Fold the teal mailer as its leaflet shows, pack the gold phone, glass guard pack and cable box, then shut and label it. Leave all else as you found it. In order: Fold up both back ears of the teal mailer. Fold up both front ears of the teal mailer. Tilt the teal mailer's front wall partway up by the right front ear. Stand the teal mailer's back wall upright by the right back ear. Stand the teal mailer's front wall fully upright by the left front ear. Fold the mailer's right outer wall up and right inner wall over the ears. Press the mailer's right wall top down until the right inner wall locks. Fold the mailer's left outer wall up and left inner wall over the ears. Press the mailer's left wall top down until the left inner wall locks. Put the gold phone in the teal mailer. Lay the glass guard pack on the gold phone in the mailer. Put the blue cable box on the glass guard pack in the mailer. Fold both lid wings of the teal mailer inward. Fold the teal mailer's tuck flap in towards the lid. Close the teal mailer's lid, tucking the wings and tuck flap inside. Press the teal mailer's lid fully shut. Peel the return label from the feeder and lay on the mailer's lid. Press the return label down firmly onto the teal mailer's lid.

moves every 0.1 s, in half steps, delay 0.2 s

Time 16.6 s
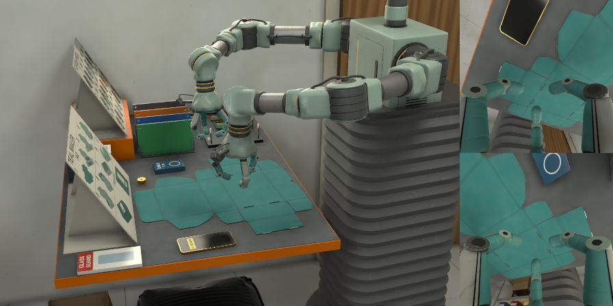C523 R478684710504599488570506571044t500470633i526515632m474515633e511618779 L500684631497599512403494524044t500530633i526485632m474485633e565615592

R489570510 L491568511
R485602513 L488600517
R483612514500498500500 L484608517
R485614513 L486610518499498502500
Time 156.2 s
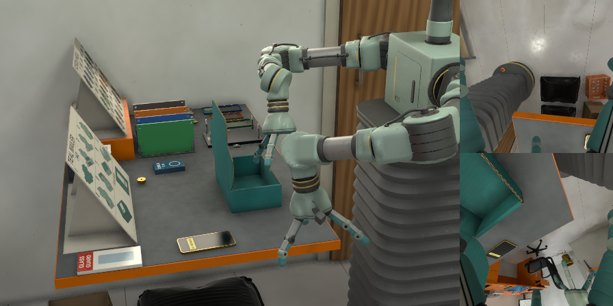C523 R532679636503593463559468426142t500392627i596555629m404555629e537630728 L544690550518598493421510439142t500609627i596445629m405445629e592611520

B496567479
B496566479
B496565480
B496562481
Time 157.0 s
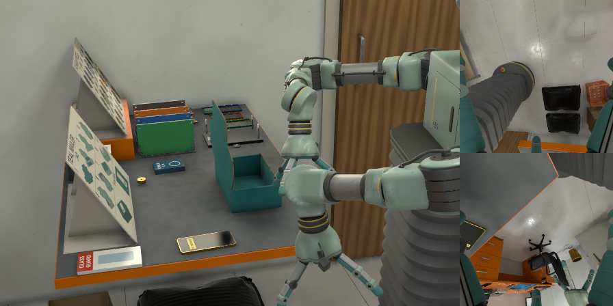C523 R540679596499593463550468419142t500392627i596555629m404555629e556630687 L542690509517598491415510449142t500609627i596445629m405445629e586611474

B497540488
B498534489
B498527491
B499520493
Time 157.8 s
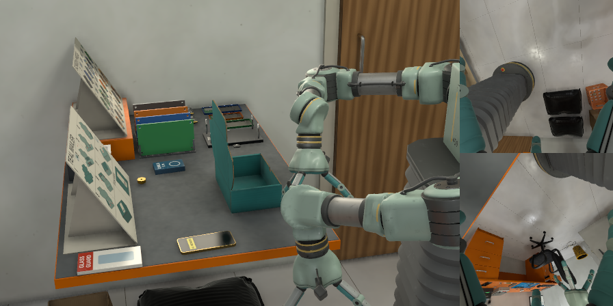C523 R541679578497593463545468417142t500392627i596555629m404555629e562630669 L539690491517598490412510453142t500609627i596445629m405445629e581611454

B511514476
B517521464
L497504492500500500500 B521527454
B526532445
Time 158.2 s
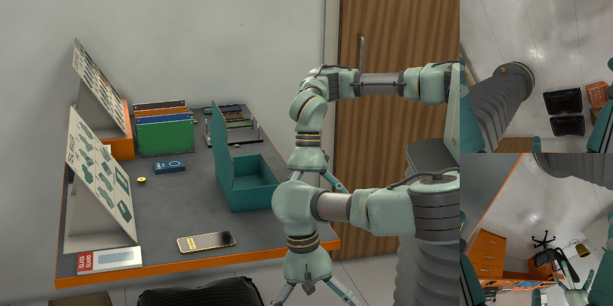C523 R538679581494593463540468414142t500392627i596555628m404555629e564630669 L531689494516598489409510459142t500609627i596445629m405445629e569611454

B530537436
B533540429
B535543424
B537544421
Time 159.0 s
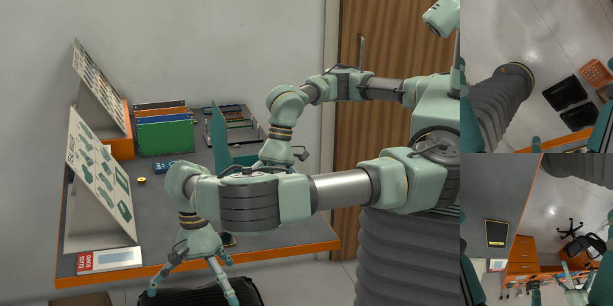C523 R516679598480593469502468405142t500392627i596555628m404555629e576630668 L474690522510598484400510499142t500609627i596445629m405445629e494611469

B532539430
B529535437
B525531446
B521526456
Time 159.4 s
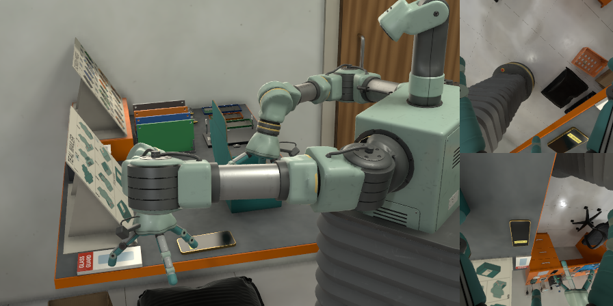C523 R509679609474593473484468407142t500392627i596555628m404555629e581630667 L454690541507598482402510517142t500609627i596445629m405445629e467611484

B516520466
B510514477
B505507488
hold
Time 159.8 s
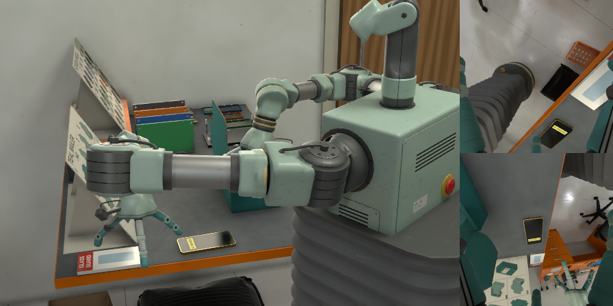C523 R506680617471593476473468409142t500392627i596555628m404555629e585630665 L442690557504598481405510529142t500609627i596445629m405445629e447611499

hold
hold
hold
hold
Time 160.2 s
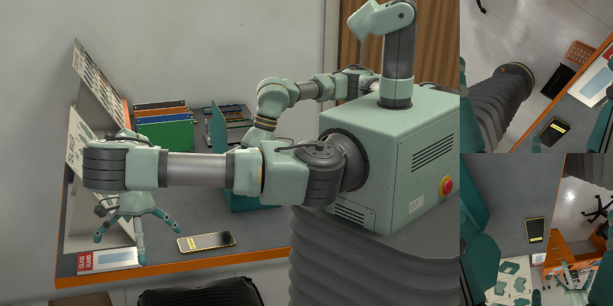C523 R506679617471593476472468410142t500392627i596555628m404555629e585629665 L442690558504598481405509530142t500609627i596445629m405445629e444611502

hold
hold
hold
hold
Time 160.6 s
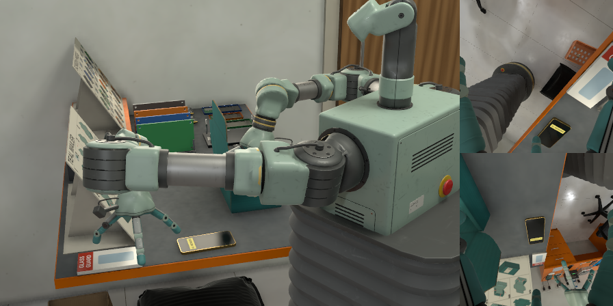C523 R506679617471593476472468410142t500392627i596555628m404555629e585630665 L441690558504598481405510530142t500609627i596445629m405445629e444611502

hold
hold
hold
R503456484514472504500t500506505i495497504m505497503 L476516520t500499500i499501500
R502416466527442508500 L449536541500502500500
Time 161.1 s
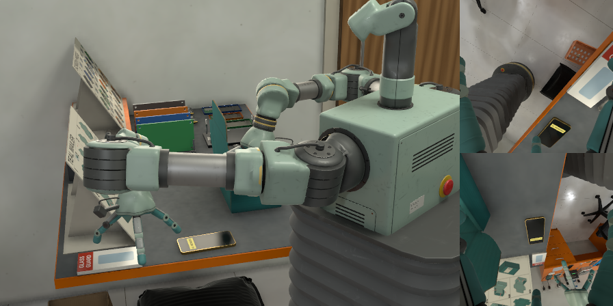C523 R506679617471593476472468410142t500392627i596555628m404555629e585629665 L442690558504598481405510530142t500609627i596445629m405445629e444611502

R492386446537416510500t500505505i495497504 L425556560
R477392435542406508500t500500501i499500500 L413566566500504500500i501499499
R453428435543402506500t500507504i491495507m509495507 L411572567
R432474441542400504500t500502501i498499501m502499501 L417570562501504503500t500501500
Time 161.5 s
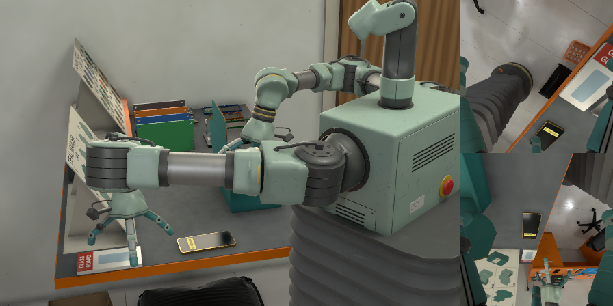C523 R505667612474595481503481402142t500397632i591552632m410552633e577614662 L433696565504598481405510531142t500608627i593447631m405445629e444616512

R418528459540398503500t500507504i493496505m507496505 L443550544
R410568475538398499500t500498499i502501498m498501498 L471526524
R413598494536398499500i502501498
R418614507534400498500
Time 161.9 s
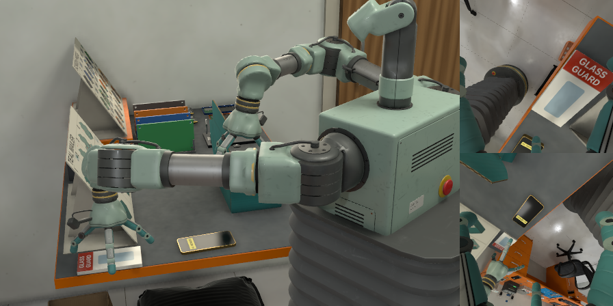C523 R496663604479597490550501413142t500401635i586550636m415549636e564606654 L421707573504598481406510533142t500609627i594445629m405445629e446622524

R427624522533400495500
R437626533532398492500
R453618542531396490500
R467606544530394487500
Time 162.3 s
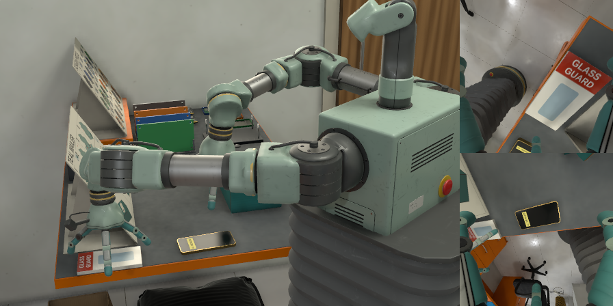C523 R480683605485599499591513462142t500399634i588551634m413550634e547612640 L420708574503598481406509533142t500609627i594445629m405445629e446623525

R483586543529394484500
R495568540528394482500
R503550532527394479500
R507538523523398478500
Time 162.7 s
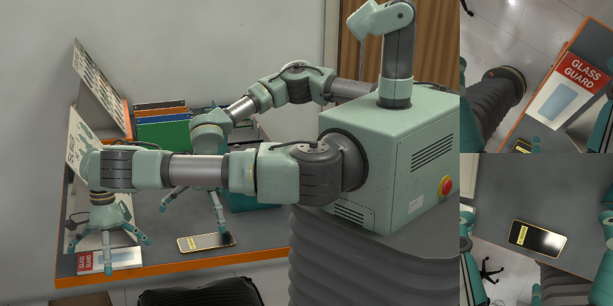C523 R474700612491599509597507522142t500399634i588551634m413550634e541618633 L420708574503598481406509533142t500609627i594445629m405445629e446623525

R506524511516426483500
hold
hold
R504498500503496499500
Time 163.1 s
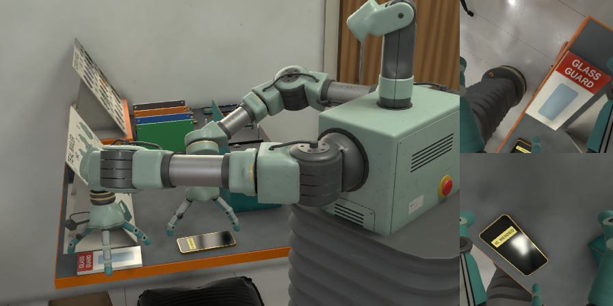C523 R475706616495598517576493565142t500399634i588551634m413550634e538619629 L420708574503598481406509533142t500609627i594445629m405445629e446623525

R504496500
hold
hold
hold
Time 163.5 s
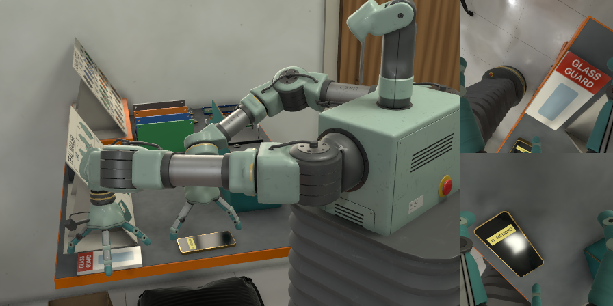C523 R475707616495598519571490569142t500399634i588551634m413550634e538619628 L420708574503598481406509533142t500609627i594445629m405445629e446623525

R504496500
R506496501
hold
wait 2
R500520500
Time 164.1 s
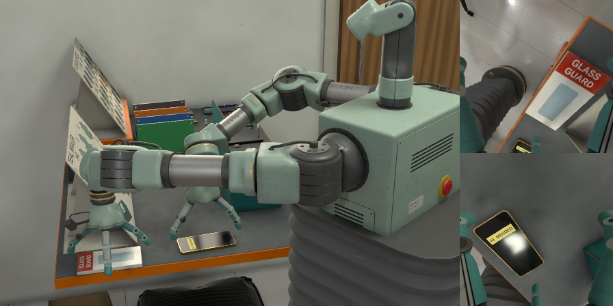C523 R475707616496598519571490569142t500399634i588551634m413550634e538619629 L420708574503598481406509533142t500609627i594445629m405445629e446623525

R498540499
R498548499
R501538498
R503520499
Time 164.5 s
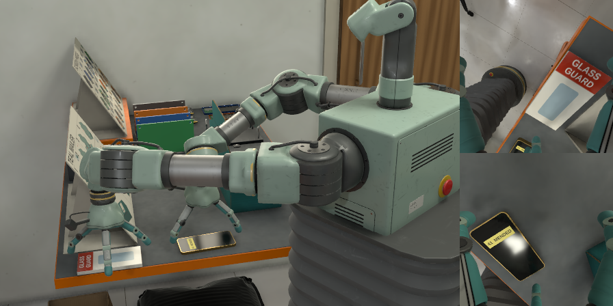C523 R475711616496598519572490569142t500399634i588551634m413550634e537621628 L420708574503598481406509533142t500609627i594445629m405445629e446623525

hold
R504500500
Rt500504503i496498503m504498503
Rt500512509i489494509m511494509
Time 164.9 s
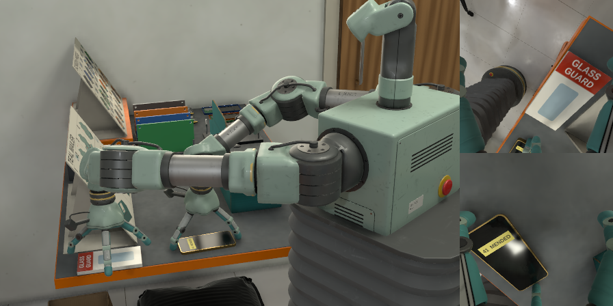C523 R474715616496598519571490569142t500399634i588551634m413550634e537625627 L420708574503598481406509533142t500609627i594445629m405445629e446623525

hold
Rt500512508i489494508m511493508
R504502502500500500500t500514508i489493506m501498500
Rt500514507i489494504m500499500
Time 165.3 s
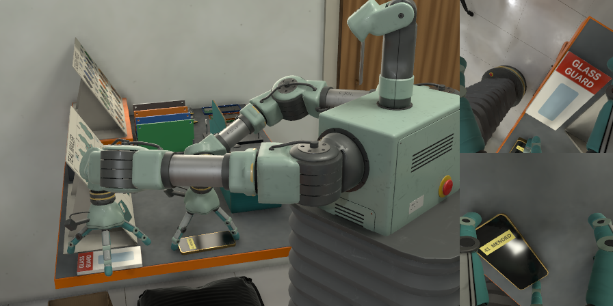C523 R474714616495598518571491569142t500405639i578545642m419548640e537624627 L420708574503598481406509533142t500609627i594445629m405445629e446623525

Rt500501500i491495503 L502498501
Ri490494501
Rt500504501i497498501m504497502
Rt500509504i494496502m509495505
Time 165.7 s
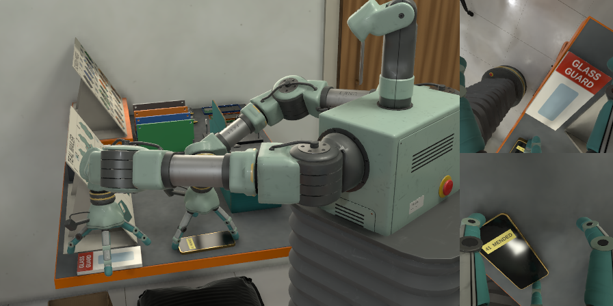C523 R474714616494598517571492570142t500407641i567539646m418548639e537625628 L420708574503598481406509533142t500609627i594445629m405445629e446623526

Rt500513506i490494503m514492507
Rt500514506i488493503m515491507
R505502502t500514506i491495502m514490507
R505496502t500514506i494497501m513489507
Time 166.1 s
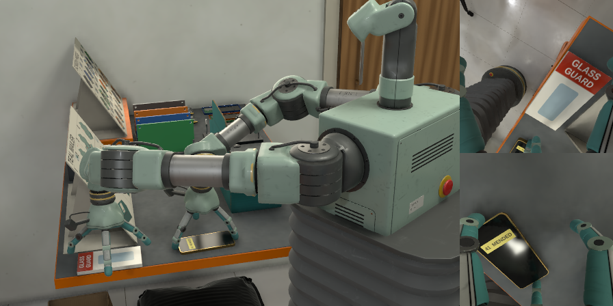C523 R474714616495598517572492569142t500408641i558533649m420547640e537625627 L420708574503598481406509533142t500609627i594445629m405445629e446623526

R505482502t500514506i496498500
R505448502t500514506m512488507
R504416500
R503420497m511485507
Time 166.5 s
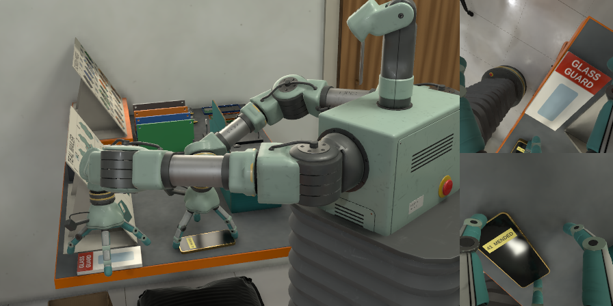C523 R474712616495598518572491569142t500410642i549529650m423549640e537623628 L420708575503598481406509533142t500609627i594445629m405445629e446623526

R503448497
hold
hold
hold
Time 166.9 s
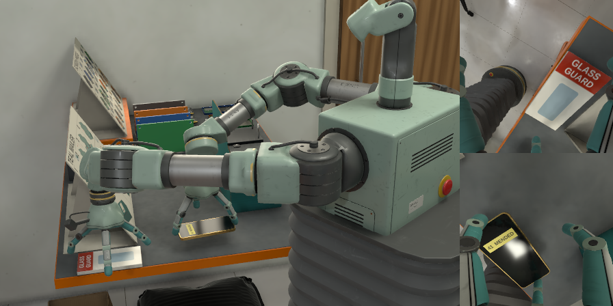C523 R474702616495598519571490569142t500411643i549528650m422549640e538616629 L420708574503598481406509533142t500609627i594445629m405445629e446623526

hold
R537478477496532500500m512484507
R572462456493560501500
R612452445490578502500
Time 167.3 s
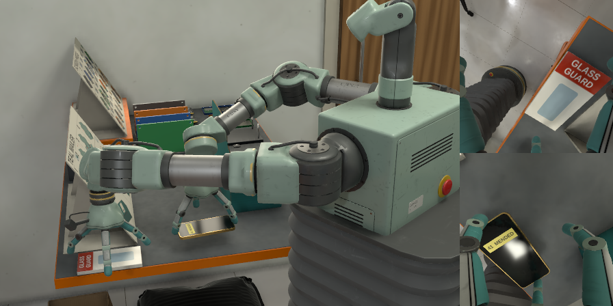C523 R475702616496598518573491567142t500410643i549528650m422549640e538615629 L420708575503598481406509533142t500609627i594445629m405445629e446623526

R639454455493578501500
R652460483494572499500
R656466513495568498500t501512505m512483508
R648472551496564498500
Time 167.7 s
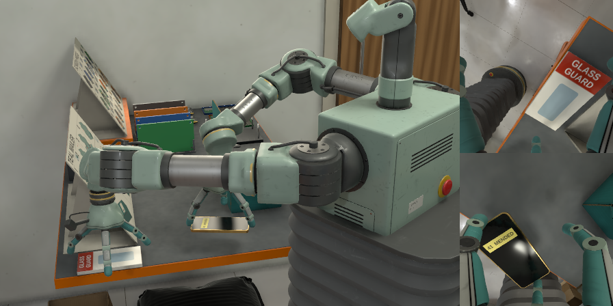C523 R495695608502599515595494531142t500410643i549528650m422549640e546608638 L420708574503598481406509533142t500609627i594445629m405445629e446623526

R637478581496560498500
R617484610497556497500
R598488628497552497500t501512505
R576490644499548497500
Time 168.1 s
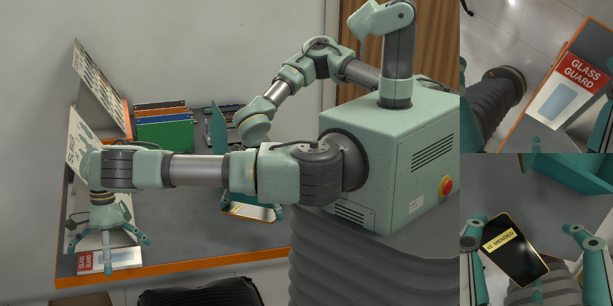C523 R515691617506599512600494501142t500410642i549528650m422548641e558605649 L420708575503598481406509533142t500609627i594445629m405445629e446623526

R556490653501546498500t501512505
R536492659502546496500t501512505m511484507
R517494663502546496500t501512505
R495494662502546496500t501512505m511483507
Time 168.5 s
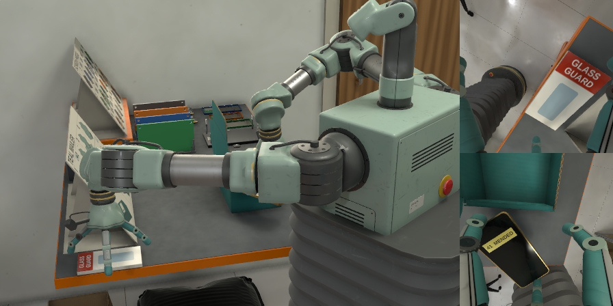C523 R527690643511599509595492470142t500409642i549528650m422547641e581604663 L420708575503598481406509533142t500609627i594445629m405445629e446623526

R479496659503550497500t501512505
R462502639504556495500t501512505m512484507
R447508619506564496500t501513505
R452510582506554496500t501513505
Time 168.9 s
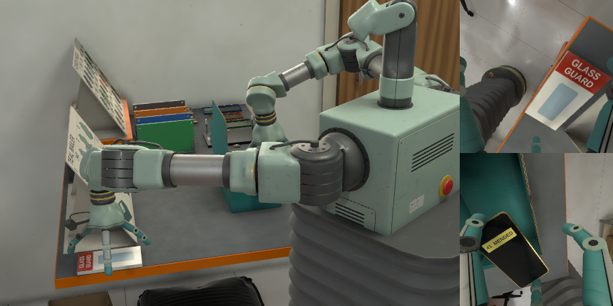C523 R525690666515599506585490448142t500409642i549528650m421547641e584606664 L420708575503598481406509533142t500609627i594445629m405445629e446623525

R469506545505536498500t501513505
R488500517t501513505
Rt502512505
Rt502512505
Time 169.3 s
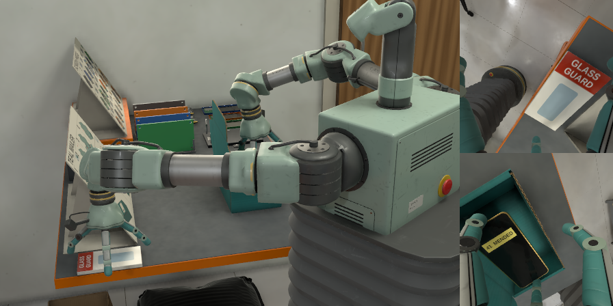C523 R518692680519598504567490426142t500409642i549528650m421547641e573611660 L419708575503598481406509533142t500609627i594445629m405445629e446623525

Rt502512505
R503506499t502513505
R501536498t502513505
R502570496t502512505
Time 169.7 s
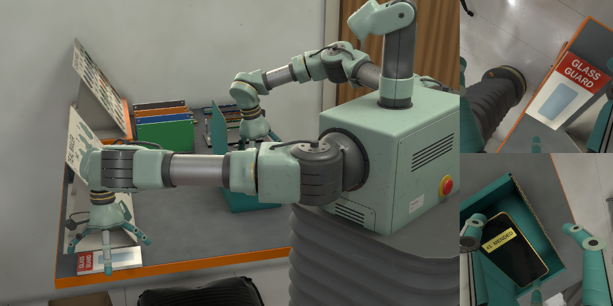C523 R518692680519598504566490426142t500409642i549528650m421547641e572611660 L420708575503598481406509533142t500609627i594445629m405445629e446623525

R504596495t502512505
R504600495t502512505
R504578495t502512505
R503550497t502512505
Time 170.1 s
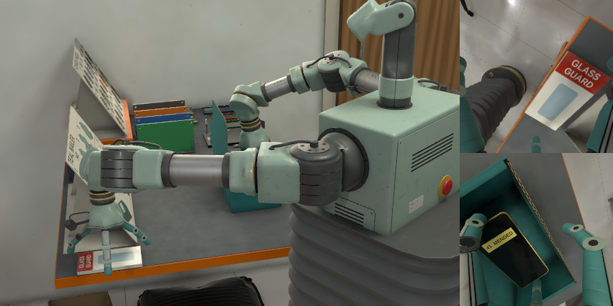C523 R518706680519598504566490426142t500409642i549528650m421547641e570621659 L420708575503598481406509533142t500609627i594445629m405445629e446623525

R503524499t502512505
R503510499t501509503m509491505
R503504497t500503501m502497502
Rt500499500i501501500m499500499
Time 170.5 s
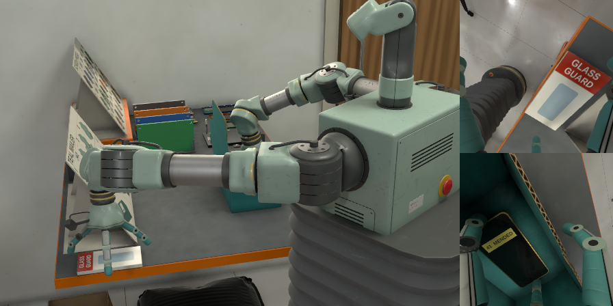C523 R518712680519598504566491426142t500409642i549528650m421547641e569625658 L420708574503598481406509533142t500609627i594445629m405445629e446623525

Rt500498499i502501500m498501498
Rt500497499i504502501m497501498
Rt500497498i506503501m496501497
Rt500492493i524514493m489505491
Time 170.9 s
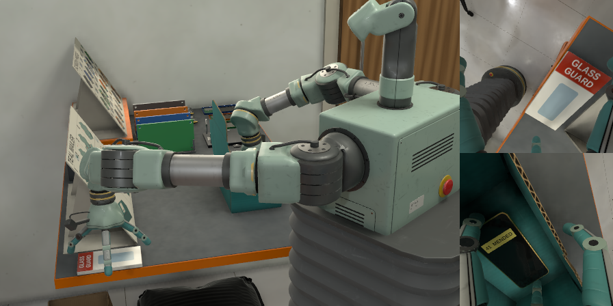C523 R518713680518598504566491426142t500406641i550529650m419548640e570626658 L420708575503598481406509533142t500609627i594445629m405445629e446623525

Rt500491491i529517487m488506491
Rt500495494i525515487m493503495
Rt500501500i515508491m500499500
Rt500503503i507504495m505497503
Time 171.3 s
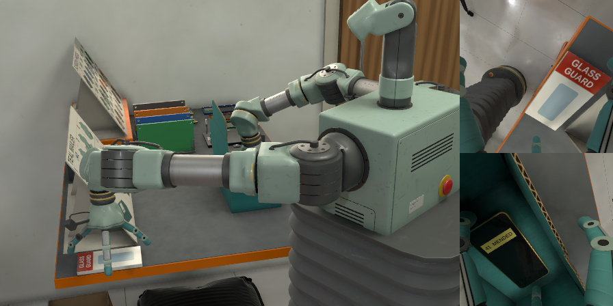C523 R518713680519598504567490426142t500398633i578545641m408554631e569626658 L420708575503598481406509533142t500609627i594445629m405445629e446623525

Rt500503503m506497504
hold
hold
R503454499 L502520496
R503410499m501499501 L500540496
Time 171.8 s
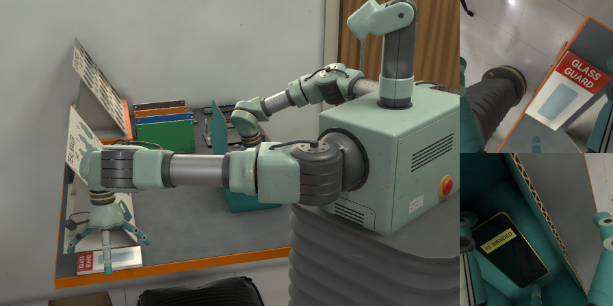C523 R518713680519598504567490426142t500401636i585549636m414550635e569626658 L420708574503598481406509533142t500609627i594445629m405445629e446623525

R504374500 L501548494
R505370498 L502536496
R505404498 L503520497
hold
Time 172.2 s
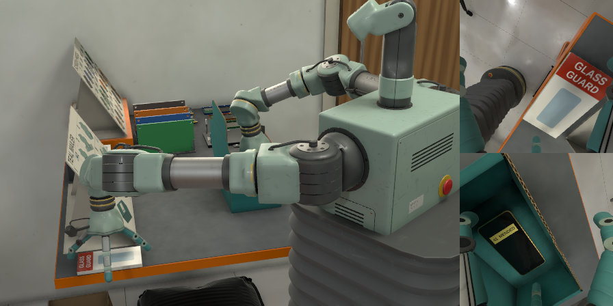C523 R518700680519598504567491426142t500401636i585549636m415549636e572615660 L419714574503598481406510533142t500609627i594445629m405445629e446628526

L503500499500498500500
Lt500496503i496503503m504502503
Lt500488509i489507508m511507508
Lt500488510i489507509
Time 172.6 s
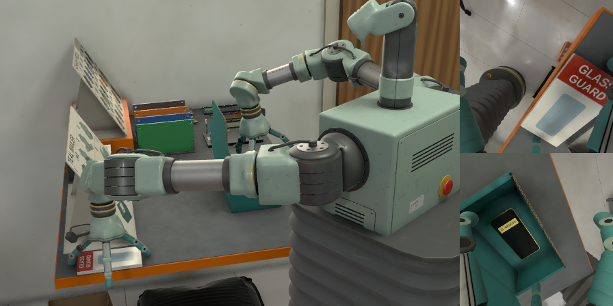C523 R518691680519598504567491426142t500401636i585549636m415549636e573611660 L419716574503598481406509533142t500609627i594445629m405445629e447629527

R503496497 Lt500488510i489506508m511506508
Lt500487509i490505507m510506508
Lt500499499i488507508m499500499
Lt500501498i490506507m497500498
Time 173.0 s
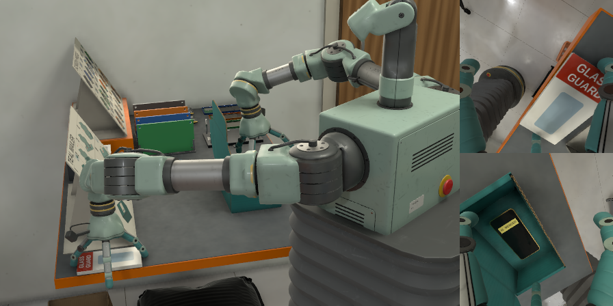C523 R518691680519598504567490426142t500401636i585549636m415549636e573611660 L419715574503598482406509532142t500601635i583452638m412449634e447628527

Li491505504
Li491505502m498500499
Lt500496503i498501501m505503503
Lt500492506i495503503m510506507
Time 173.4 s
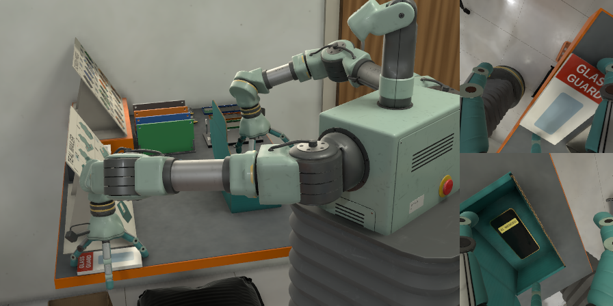C523 R518691680519598504567490426142t500401636i585549636m415549636e573610660 L419715574503598482406509532142t500601634i570460646m411448633e446628526

Lt500488507i491505504m514508509
hold
L504494495t500488506i492505502m511509507
L504480495i495503501m511509507
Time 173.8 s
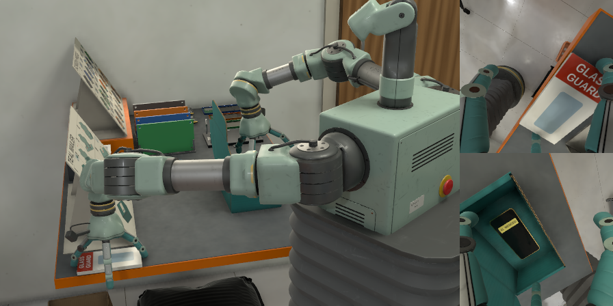C523 R518691680519598504567490426142t500401636i585549636m415549636e573610660 L419715574503598482406509532142t500599635i562464650m414449635e446628526

L504446495t500489506m510510507
L503416497
L505422498
L505450498
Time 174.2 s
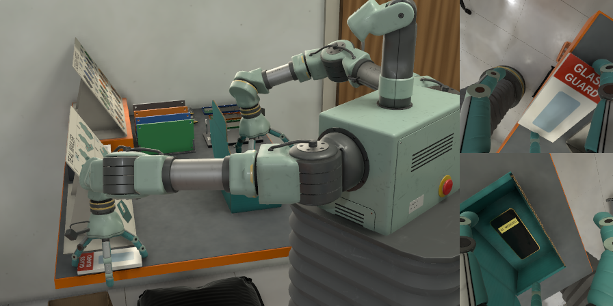C523 R518691680519598504567490426142t500401636i585549636m415549636e573610660 L419711574503598481406509532142t500596637i556468651m416448636e446624525

hold
Lm509512507
hold
hold
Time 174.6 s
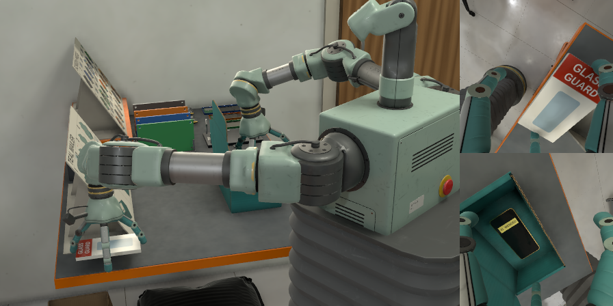C523 R518691680519598504567490426142t500401636i585549636m415549636e573610660 L419703574503598481406509532142t500596638i556468651m416448636e446621524

hold
hold
hold
Lt501492504m509513507
hold
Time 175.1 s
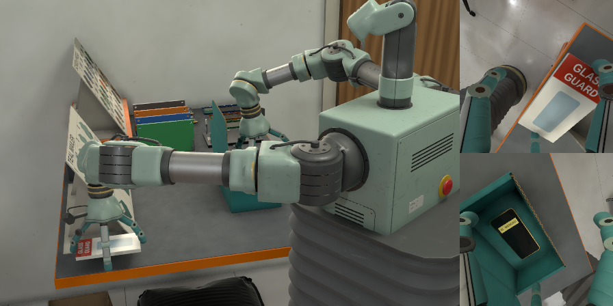C523 R518691680519598504567490426142t500401636i585549636m415549636e573610660 L419703574504598481406510532142t500596638i556468651m416448636e446620524

hold
R520488480t500509506i493496506m508495506 L545478487502494501500
R535478461t500513508i490494508m511494508 L589462478502486501500
R551472444t500512508i490494508m511494508 L625452475502482501500
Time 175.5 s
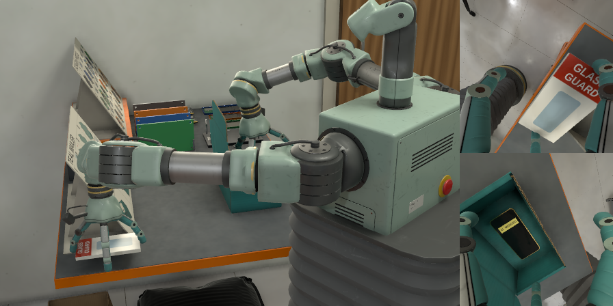C523 R518691680519598504567490426142t500402636i585549636m415549636e573610660 L419703574504598481406510532142t500597637i556468651m416449636e446621524

R560474435t500509506i489494506m510495506 L642452483500480500500
R563478434t500507504i489494504m510495504 L644456501500480500500
R561482433t500508502i490494502m509495502 L641458522500478500500t501492504m510513508
R560482435t500507500i489494501m510494501 L633458546500474500500
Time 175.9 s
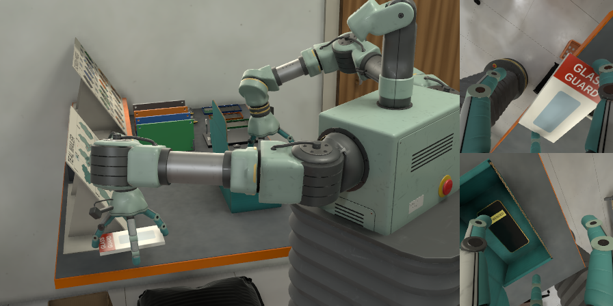C523 R527687670518598505567491426142t500417646i570541646m429541646e583605663 L441696571505598483403509522142t500597637i556468651m416449636e444615514

R558480434t500506499i490494500m510494500 L627458564501472498500t501492504
R560476435t500505500i490494500m510494500 L623456573501472498500t501492504m509513507
R560476435t500509500i490494500m509494500 L626456572501470498500t501491505
R561476433t500509500i490494500m510494500 L630456563499470497500t501491505
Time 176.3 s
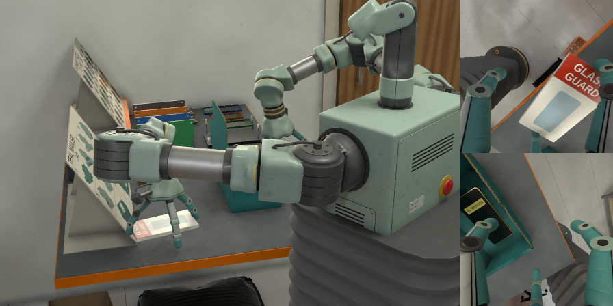C523 R536684659518598505567491426122t500426647i557533647m442534647e591601665 L462689580507598484401508507142t500597637i556468651m416450636e445614522

R559478432t500509500i490494500m510494500 L635456552498468499500t502491505
R559480432t500508500i496498500m508495500 L637456537498466499500t502491505e526496578
R556482435t500509500i496498500m504498500 L633460527500464500500t502491505e523500565
R541486453t500509500m503499500 L597470513501474498500t502491505e516500542
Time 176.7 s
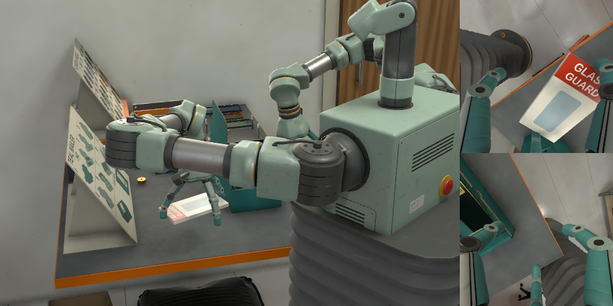C523 R546680649518598505567491426097t500438647i546527647m454527647e598599666 L483682590510598485401509489142t500598637i556468651m416450636e449613535

Rt500509500 L555482505501484498500t502491504
Rt500500499i495497500m506497500 Lt502491504
Rt500499500i499499500m500499500 Lt502491504
Rt500499500i498499500m501499500 L499498497t502491505
